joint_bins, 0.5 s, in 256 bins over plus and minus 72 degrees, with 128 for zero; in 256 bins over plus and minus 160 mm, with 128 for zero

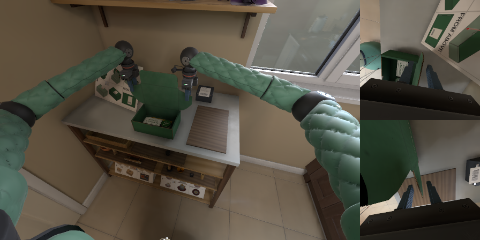R joints 78 19 -77 91 78 -99 -13, 801 68 206, 0 0 -100, 99 -13 0, 34. L joints 66 51 -58 93 75 -102 -62, 842 394 207, 1 0 -100, 99 -13 1, 34. Torso joints 768. Base. Camera 148 16 670, 70 10 -70, 15 -99 0

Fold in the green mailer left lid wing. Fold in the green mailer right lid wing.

128 128 128 128 128 128 128 1 128 128 128 128 128 128 128 0 128 128 128 128
